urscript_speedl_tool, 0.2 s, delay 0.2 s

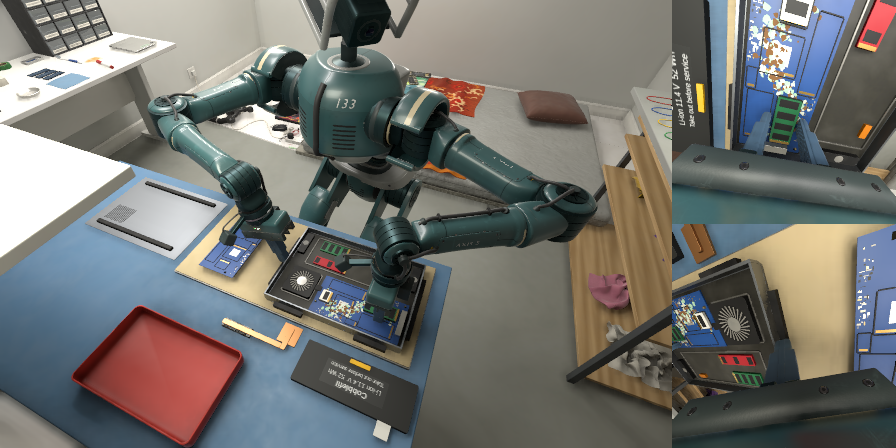R -120 601 465, 30 94 -13, -87 33 37, 0. L 96 601 332, 0 100 0, 40 0 92, 36. Base. Camera 637, 0 73 69, 100 0 0

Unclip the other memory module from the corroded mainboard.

speedl(in_tool([0.000, 0.000, 0.000, 0.00, 0.00, 0.00]), a=5) # right
rq_move(254) # right
speedl(in_tool([0.001, -0.001, -0.006, 0.02, 0.01, 0.00]), a=5) # left
rq_move(254) # left
set_base([0.000, 0.000, 0.00])
